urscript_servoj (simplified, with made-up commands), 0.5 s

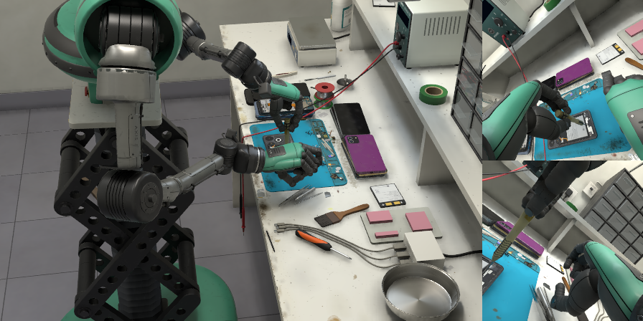R joints -7 32 -49 108 111 49 -86, 397 -94 816, 62 1 -78, 78 4 62, 16, tips 17 25 106, 17 68 107, 6 44 74, -10 41 66, -21 39 60. L joints 23 19 -64 119 -12 -103 75, 355 7 891, 3 2 -100, -97 -25 -4, 5, tips 14 -38 124, 24 -57 125, 6 -58 124, -11 -43 56, -22 -42 51. Torso joints 340. Base. Camera 75 -1509 1888, 9 81 -58, 99 -12 -1
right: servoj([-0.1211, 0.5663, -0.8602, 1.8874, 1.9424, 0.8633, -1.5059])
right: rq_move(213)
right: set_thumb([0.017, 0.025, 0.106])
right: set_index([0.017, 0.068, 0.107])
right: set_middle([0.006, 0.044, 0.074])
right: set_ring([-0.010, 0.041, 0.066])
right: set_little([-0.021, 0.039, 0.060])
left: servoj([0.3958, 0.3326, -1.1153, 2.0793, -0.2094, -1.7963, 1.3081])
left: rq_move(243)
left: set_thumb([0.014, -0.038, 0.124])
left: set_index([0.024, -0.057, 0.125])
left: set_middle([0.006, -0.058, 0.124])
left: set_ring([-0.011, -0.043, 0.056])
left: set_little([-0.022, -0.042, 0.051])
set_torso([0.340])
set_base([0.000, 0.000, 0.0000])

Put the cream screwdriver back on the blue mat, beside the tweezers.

right: servoj([-0.0764, 0.7387, -0.9417, 1.9251, 1.7071, 0.6927, -1.4732])
right: rq_move(210)
right: set_thumb([0.017, 0.025, 0.107])
right: set_index([0.017, 0.069, 0.107])
left: servoj([0.4173, 0.6182, -0.8935, 2.1549, 0.4124, -1.3121, 0.8490])
left: rq_move(255)
left: set_thumb([0.015, -0.048, 0.121])
left: set_index([0.022, -0.051, 0.123])
left: set_middle([0.006, -0.054, 0.122])
left: set_ring([-0.010, -0.043, 0.056])
left: set_little([-0.021, -0.042, 0.051])
set_base([0.000, 0.000, 0.0001])
